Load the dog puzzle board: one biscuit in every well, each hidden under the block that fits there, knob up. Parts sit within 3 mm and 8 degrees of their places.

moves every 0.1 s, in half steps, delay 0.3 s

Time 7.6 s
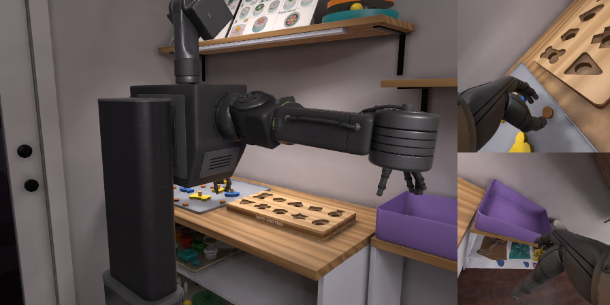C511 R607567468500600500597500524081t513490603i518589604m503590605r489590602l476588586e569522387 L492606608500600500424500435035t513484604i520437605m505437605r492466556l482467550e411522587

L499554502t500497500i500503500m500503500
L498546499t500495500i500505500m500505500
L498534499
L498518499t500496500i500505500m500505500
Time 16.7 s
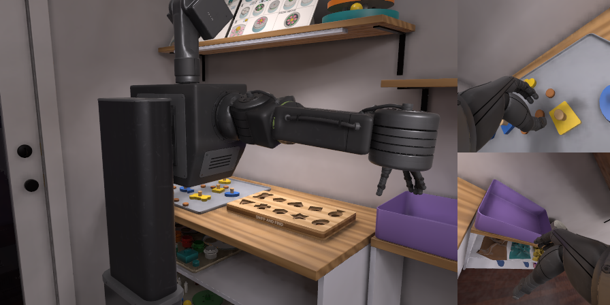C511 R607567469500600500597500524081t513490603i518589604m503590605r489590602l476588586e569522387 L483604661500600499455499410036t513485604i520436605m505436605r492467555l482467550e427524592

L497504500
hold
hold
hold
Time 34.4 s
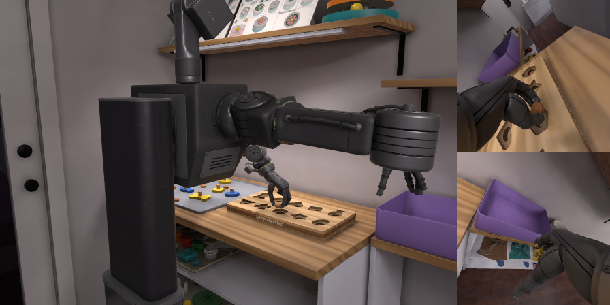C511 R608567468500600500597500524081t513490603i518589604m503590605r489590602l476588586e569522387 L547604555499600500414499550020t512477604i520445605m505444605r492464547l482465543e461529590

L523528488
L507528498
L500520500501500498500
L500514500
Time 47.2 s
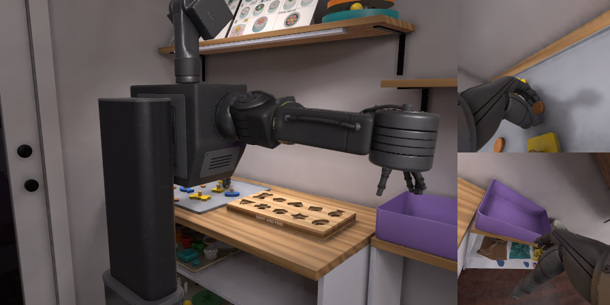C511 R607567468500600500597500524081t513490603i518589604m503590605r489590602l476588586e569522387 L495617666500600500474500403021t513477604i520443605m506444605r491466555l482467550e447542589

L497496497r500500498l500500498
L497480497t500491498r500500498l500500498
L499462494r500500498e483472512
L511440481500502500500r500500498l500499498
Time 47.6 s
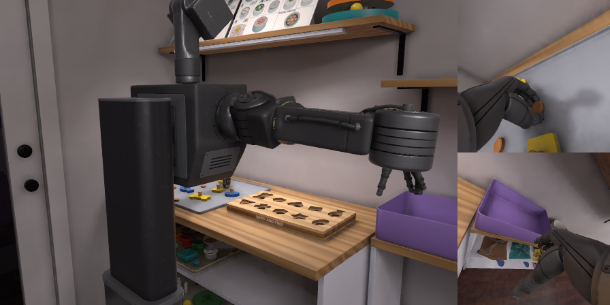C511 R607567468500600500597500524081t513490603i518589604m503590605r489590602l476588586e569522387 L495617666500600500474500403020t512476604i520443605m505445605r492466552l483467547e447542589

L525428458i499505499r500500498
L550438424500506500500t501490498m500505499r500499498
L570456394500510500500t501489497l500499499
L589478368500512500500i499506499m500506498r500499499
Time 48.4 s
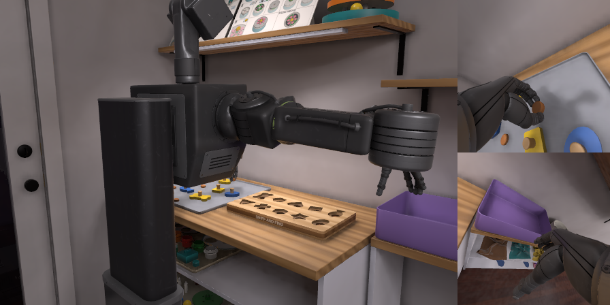C511 R607567468500600500597500524081t513490603i518589604m503590605r489590602l476588586e569522387 L505605651500600501470501405019t512476604i520444605m505445605r492466548l482465543e437534591

L591500362498512499500
L579502383500510500500
L564504405500510500500t500492498i500504499m501504498
L541514438t500493498i500503499m501503498
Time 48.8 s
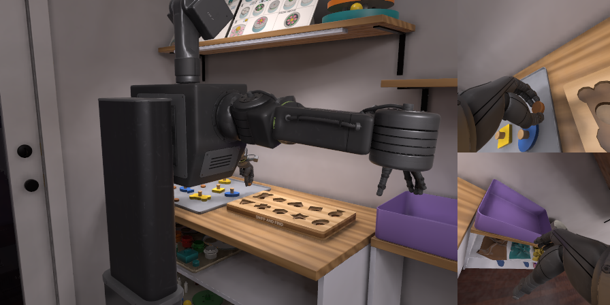C511 R607567468500600500597500524081t513490603i518589604m503590605r489590602l476588586e569521387 L522604627500600500463500407019t512476604i520444605m505445605r492465547l482465543e443534591

L520526467t500494499r500500501
L505532488m500503499l500501501
L500532497t500492498i499504499m500504499
L499524502t501490497
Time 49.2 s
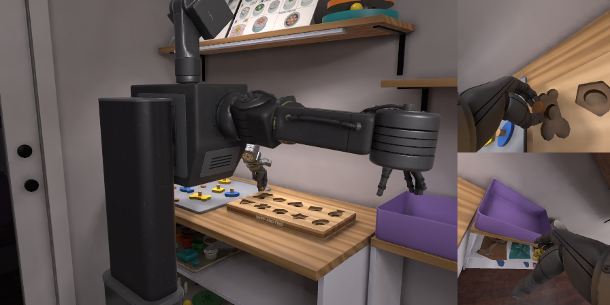C511 R607567468500600500597500524081t513490603i518589604m503590605r489590602l476588586e569521387 L534605610500600501458501409020t512477604i520444605m506445605r492464547l482465543e451537590

L497518503l500499500
L497510500t501492498r499499499
Lt501491498i499505499m499505498
Lt501490498m499506498l501500499
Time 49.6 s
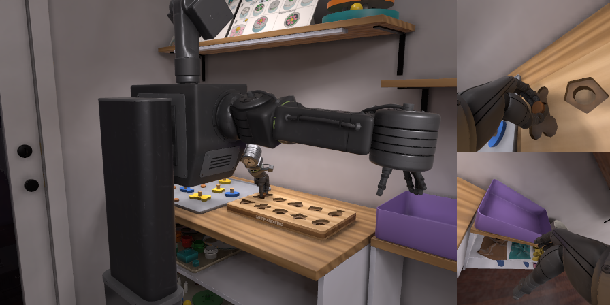C511 R607567468500600500597500524081t513490603i518589604m503590605r489590602l476588586e569521387 L535610609500600501457500410020t512477604i520444605m506445605r492464548l481466544e453540589

Lt501489497
Li500506498
Lt501490497i500505498
hold
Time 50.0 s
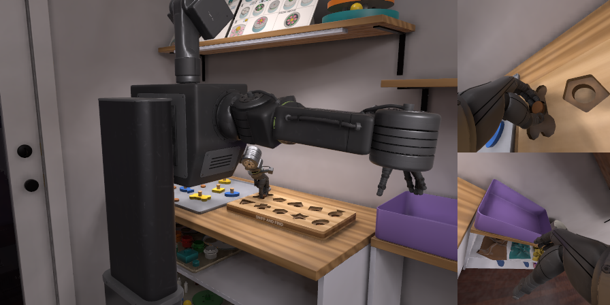C511 R607567468500600500597500524081t513490603i518589604m503590605r489590602l476588586e569521387 L535611609500600500457500410019t512476604i520444605m505445605r491464547l481465543e453541589

hold
L497500500t501489497i499505499
hold
hold
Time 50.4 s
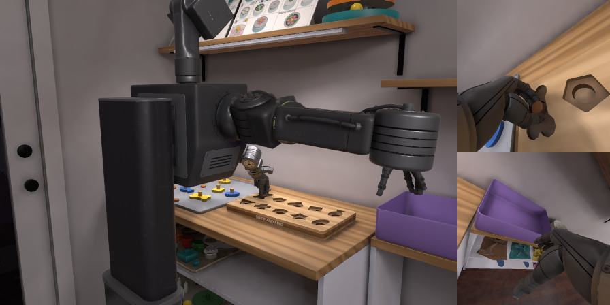C511 R607567468500600500597500524081t513490603i518589604m503590605r489590602l476588586e569521387 L535612609500600500457500410019t512476604i520444605m505445605r491464547l482465543e453541589

L494498501
Lt501492498i499504499m500504498
Lt500497500i500501500m500501500
Lt500501500i500499500m500499500
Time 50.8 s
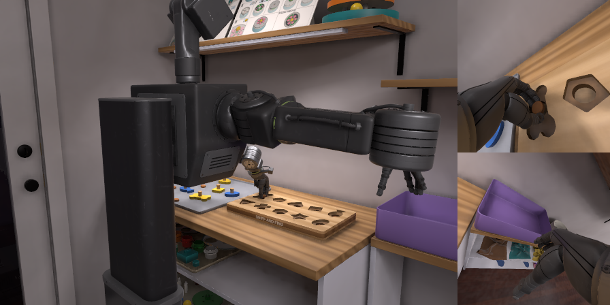C511 R607567468500600500597500524081t513490603i518589604m503590605r489590602l476588586e569521387 L535612609500600500457500410019t512476604i520444605m505445605r491464547l482465543e453541589

Lt500501500i500499500m500499500
Lt500502500i500498500m500498500
Lt500502500i500498500m500498500
Li500498500m500498500
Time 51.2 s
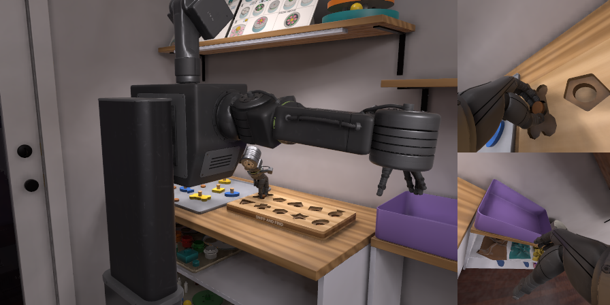C511 R607567468500600500597500524081t513490603i518589604m503590605r489590602l476588586e569521387 L535612609500600500457500410021t512478605i520444605m505444605r491464547l482465543e453541589

Li500499500
L498496499t500501500m500498500
L498482499t501505500i500496500m500493500r500502502l500501503e502486504
L495466503r500501503e498474509
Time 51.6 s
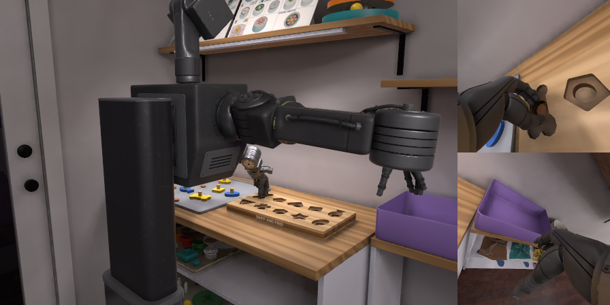C511 R607567468500600500597500524081t513490603i518589604m503590605r489590602l476588586e569521387 L535612609500600500457500410025t511480604i520441605m505442605r491464547l482465543e453541589

L474456522500496500500m500496500r500502505l501502505e477472512
L446460546500492500500i500498500l500501503e453474513
L415472575500486500500r500500502l500500503e430476512
L390484598500484500500r500500502l500500502
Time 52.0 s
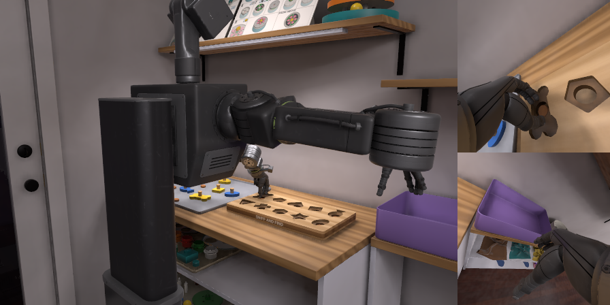C511 R607567468500600500597500524081t513490603i518589604m503590605r489590602l476588586e569521387 L535609609500600501457501410033t512483604i520438605m505437605r491465549l482466545e453539589

L373494613500482500500
L363498621500480500500r500500502
L360500625500478500500r500500502l501500501e420480496
L358498627500478500500
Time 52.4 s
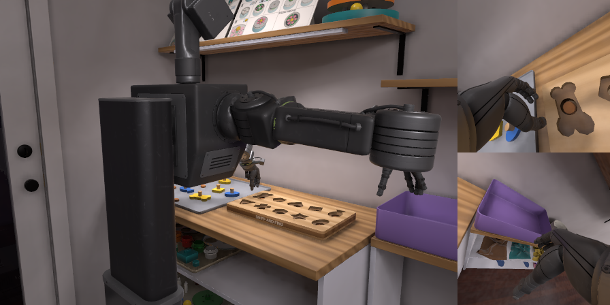C511 R607567468500600500597500524081t513490603i518589604m503590605r489590602l476588586e569522387 L524604619500600501463501407036t512485604i520436605m505436605r491465552l482467548e443535591

L358498627500478500500
L360498625500478500500r500501501
L365498619500480500500
L374498611502482501500
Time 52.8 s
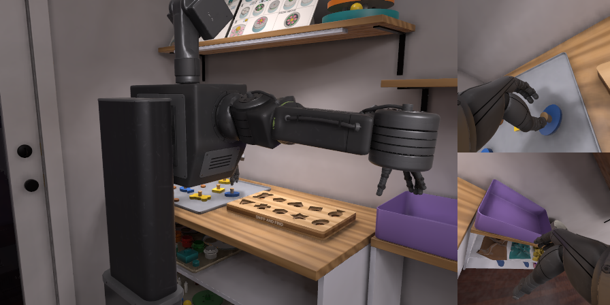C511 R607567468500600500597500524081t513490603i518589604m503590605r489590602l476588586e569522387 L502604639500600500474500403036t512485604i520436605m505436605r491466555l482467550e429532591

L390498595502484501500
L409500578503486500500e509502502
L438506553503490500500
L463514532
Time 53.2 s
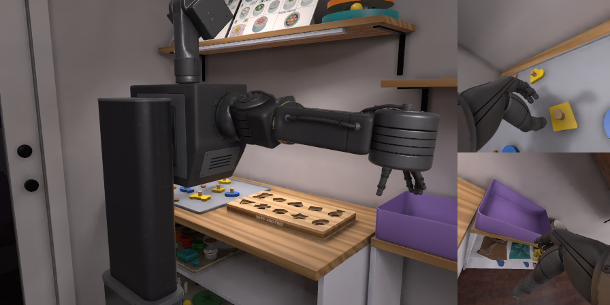C511 R607567469500600500597500524081t513490603i518589604m503590605r489590602l476588586e569522387 L480604659500600499485499401036t512485604i520436605m505436605r491466556l482467550e423531590

L483514514
hold
L497502500500498500500
hold
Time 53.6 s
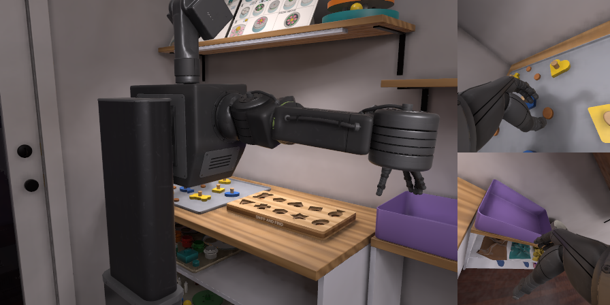C511 R607567469500600500597500524081t513490603i518589604m503590605r489590602l476588586e569522387 L468605670500600500491500400036t512485604i520436605m505436605r491467556l482467550e425532590

hold
hold
hold
hold
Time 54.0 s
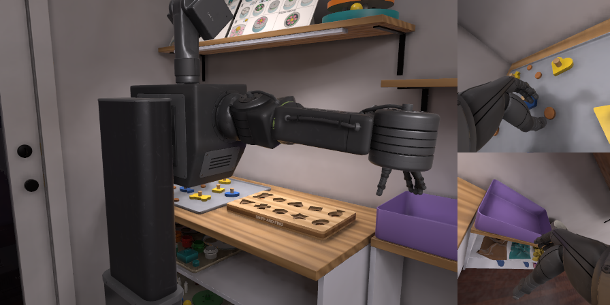C511 R607567469500600500597500524081t513490603i518589604m503590605r489590602l476588586e569522387 L467607671500600500492500400036t512485604i520436605m505436605r491467556l482467550e426533590

L501500496
hold
hold
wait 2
L498514499
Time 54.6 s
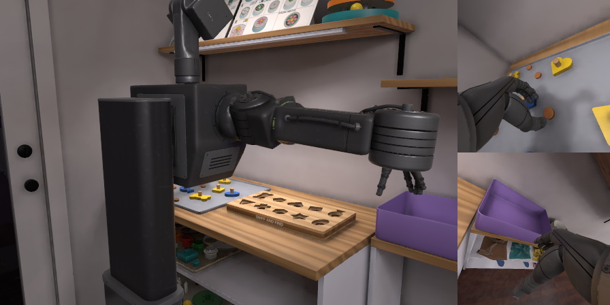C511 R607567469500600500597500524081t513490603i518589604m503590605r489590602l476588586e569522387 L467607671500600500492500400036t512485604i520436605m505436605r491467556l482467550e426533590

L498530499
L501546498
L498548499t500497500i500502500m500502500
L500542497t500495500i500505500m500505500
L498530499
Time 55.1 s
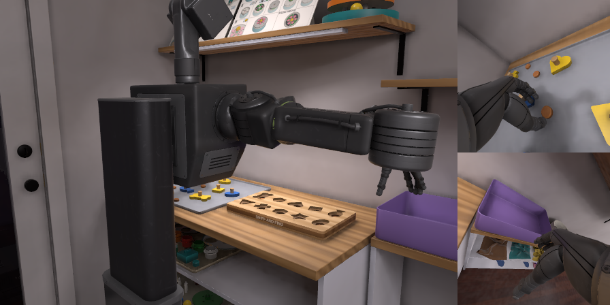C511 R607567469500600500597500524081t513490603i518589604m503590605r489590602l476588586e569522387 L467610671500600500492500400036t512485604i520436605m505436605r491467556l482467550e427534590

L500518497t500496500i500505500m500505500
L498508499t500496500i500505500m500505500
Lt500496500
Li500501500m500501500r500500499
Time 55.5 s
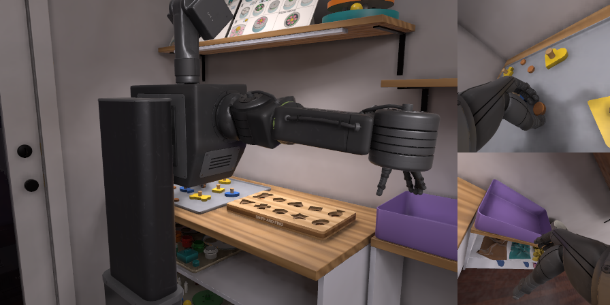C511 R607567469500600500597500524081t513490603i518589604m503590605r489590602l476588586e569522387 L467616671500600500492500400027t512480604i520441605m505440605r491467556l482467550e430538590

Lt501492498i499503499m500502499r500500498l500500499
Lt501488497i499505499m500504498r500500497l500500498
Lt501489497m500505498
Li499507498m500506498r500500497l501500498
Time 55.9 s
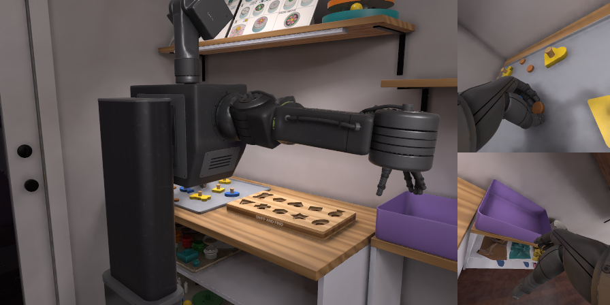C511 R607567468500600500597500524081t513490603i518589604m503590605r489590602l476588586e569522387 L467617671500600500492500400022t512478605i520444605m505444605r491467555l482467550e431539590

L500488497t501490497l501500498
L500470497r500500498
L509448489500502500500t501489497r500500498l500500498
L525430474500506500500
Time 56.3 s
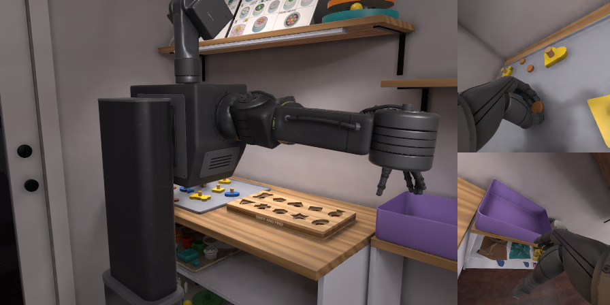C511 R607567469500600500597500524081t513490603i518589604m503590605r489590602l476588586e569522387 L467617671500600500492500400019t513476604i520444605m505444605r491467552l482467547e431539590

L555432447500514500500r500500498l500500498
L585448417500524500500e470464501
L611468395500530500500e486476501
L628486377500536500500r500499499l500499499e503486503
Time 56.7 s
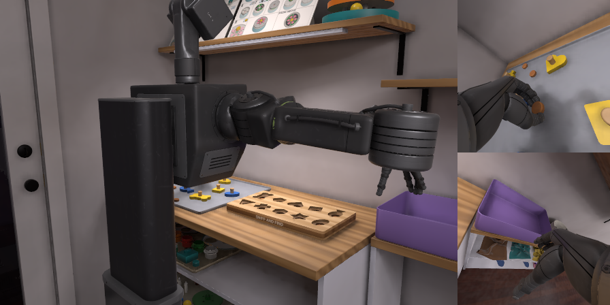C511 R607567469500600500597500524081t513490603i518589604m503590605r489590602l476588586e569522387 L470609669500600500490500400019t513477604i520445605m505445605r492467550l482467545e427535590

L639494371500538500500
L642498366498538499500
L644498365498540499500
L642500363498540499500r500499499l500499499e566510508
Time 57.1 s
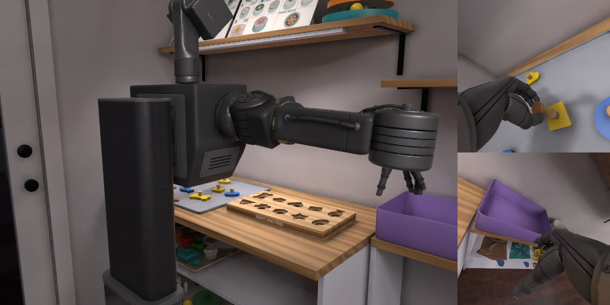C511 R607567468500600500597500524081t513490603i518589604m503590605r489590602l476588586e569522387 L487604653500600501474501403019t513477604i520445605m505445605r492466549l482466544e423531590

L641500365498540499500
L642500366498538499500
L642498366498538499500
L642498366500538500500e606518492
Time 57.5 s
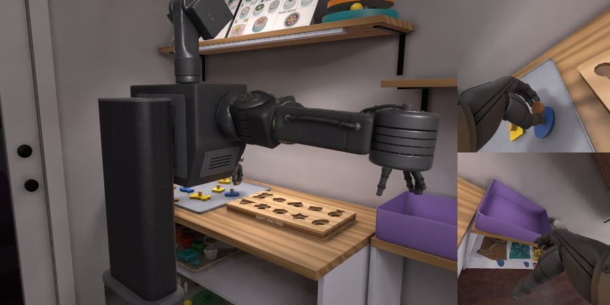C511 R607567469500600500597500524081t513490603i518589604m503590605r489590602l476588586e569522387 L511604631500600501454501411019t513477604i520445605m505445605r492466548l482465543e430532591

L640498366500538500500t500489497m500504499r500499499e614516485
L640498366500540500500e620512478
L640498366498540499500e622514469
L640498366498538499500e627516457
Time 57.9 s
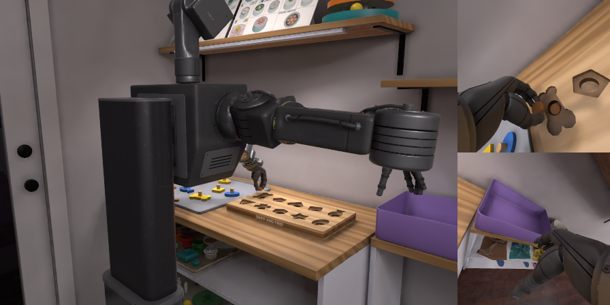C511 R607567468500600500597500524081t513490603i518589604m503590605r489590602l476588586e569521387 L534604610500600501436500423019t513477604i520445605m505445605r492465548l482465543e445535591

L636498371498538499500e626514449
L628498377500536500500e619510441
L614498391501532498500e606508438
L595500407501526498500e590506439
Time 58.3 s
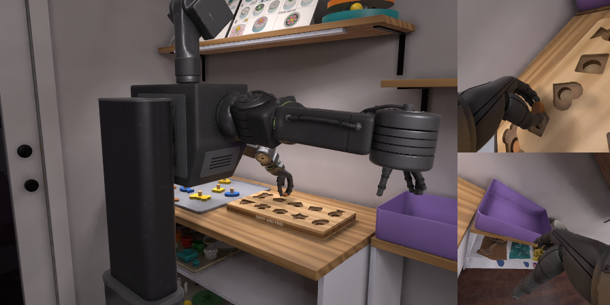C511 R607567468500600500597500524081t513490603i518589604m503590605r489590602l476588586e569521387 L558604588499600500421500439019t512477604i520445605m505445605r492464547l482465543e465537587

L569508433500520497500
L539522459
L517528483
L504528495t502489497m500505498
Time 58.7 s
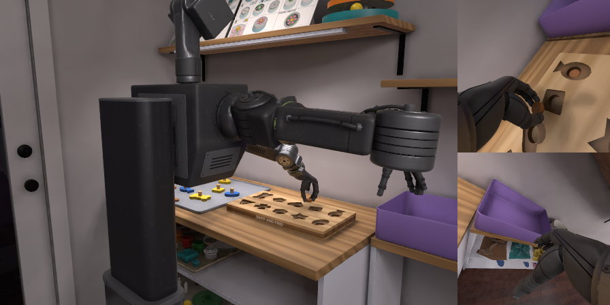C511 R608567468500600500597500524081t513490603i518589604m503590605r489590602l476588586e569522387 L576604571499600501411500454019t512477604i520445605m505445605r492464547l482465543e483538577

L499520502
L499512502
L497508500
hold
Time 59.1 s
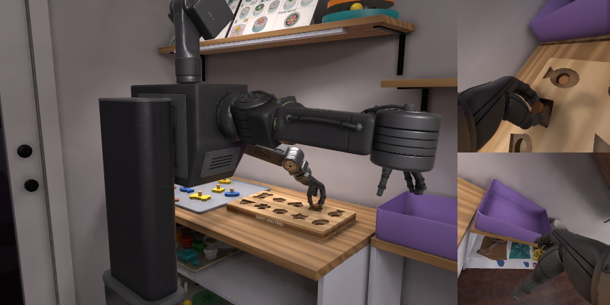C511 R607567468500600500597500524081t513490603i518589604m503590605r489590602l476588586e569521387 L580609567500600500410500457019t512477604i520445605m505445605r492464547l482465543e488541572

hold
hold
hold
hold
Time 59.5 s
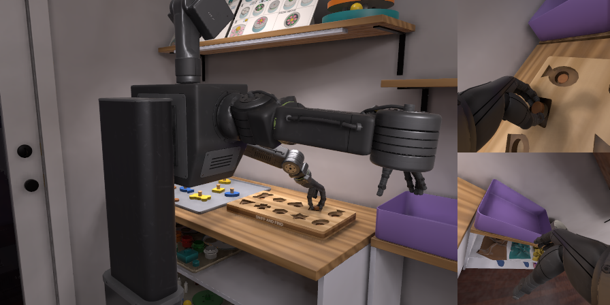C511 R608567468500600500597500524081t513490603i518589604m503590605r489590602l476588586e569522387 L580610567500600500410500457019t512477604i520445605m505445605r492464547l482465543e488542571

hold
L496498502
hold
L494496501
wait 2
L497498500
hold
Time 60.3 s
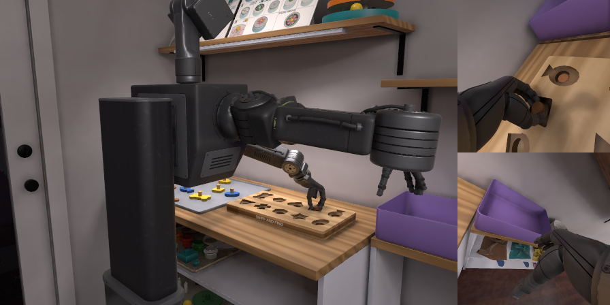C511 R607567468500600500597500524081t513490603i518589604m503590605r489590602l476588586e569521387 L580610567500600500410500457019t512477604i520445605m505445605r492464547l482465543e488542572

Lt501494499i500503500m500502500
Lt499500500i500501500m500501500
Lt500501500i500499500m500499500
Lt500502500i500498500m500498500
Lt500502500i500497500m500497500
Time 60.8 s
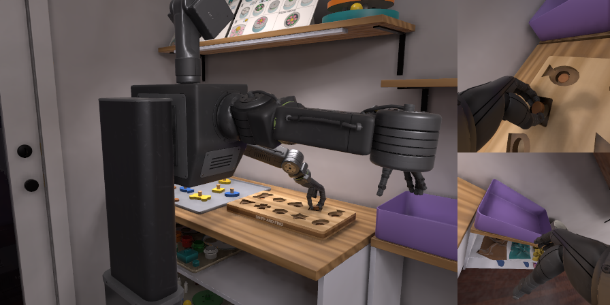C511 R607567468500600500597500524081t513490603i518589604m503590605r489590602l476588586e569521387 L580610568500600500410500457020t512477604i520444605m505444605r492464547l482465543e488542572

hold
Lr500500501l500500501
Lm500499500r500501503l500501503
L496490499t501505500i500495500m500495500r500502506l501503504
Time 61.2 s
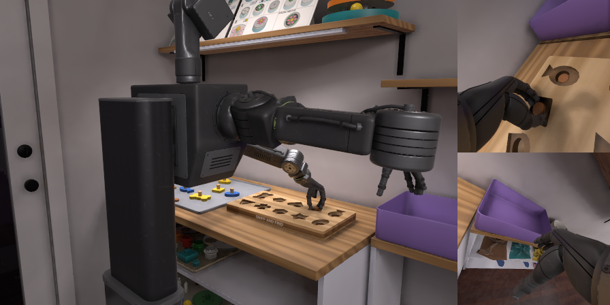C511 R607567468500600500597500524081t513490603i518589604m503590605r489590602l476588586e569521387 L580610567500600500410500457025t512479604i520442605m505442605r492464547l482465543e488542572

L496472499l500501503
L484462516500502500500r500500503
L461464543500508500500t500502500r500499503l500500501
L433476574500514500500r500500502l500500501e433476556
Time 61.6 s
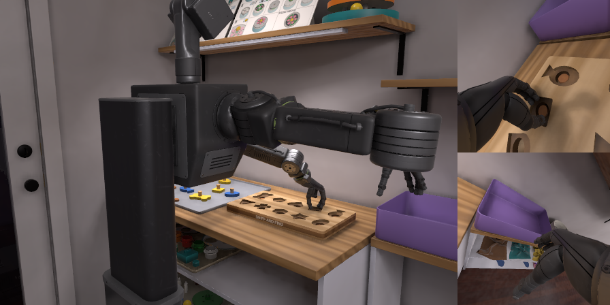C511 R607567468500600500597500524081t513490603i518589604m503590605r489590602l476588586e569522387 L580610567500600500410500457030t512482604i520439605m505439605r492466551l482467546e488542572

L405486598500520500500l500500501e408472567
L383494613500524500500r500500501l500500501e388472569
L366496620500526500500r500500501l501501503e372474563
L355498619500528500500e364472554
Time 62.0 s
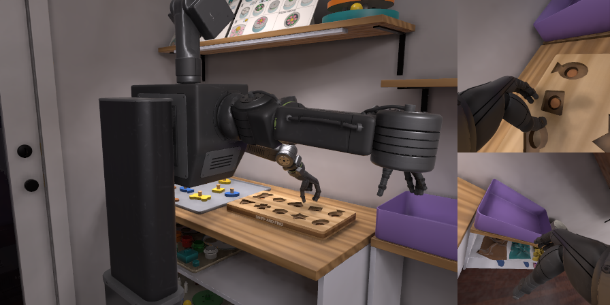C511 R608567468499600501597500524081t513490603i518589604m503590605r489590602l476588586e569521387 L574605575500600500408500462036t513485604i520436605m505436605r492466554l482467547e482539577

L346498614499528502500e366472542
L338498605499530502500e361474530
L333498598499530502500e361480517
L328500588500530500500e363490506
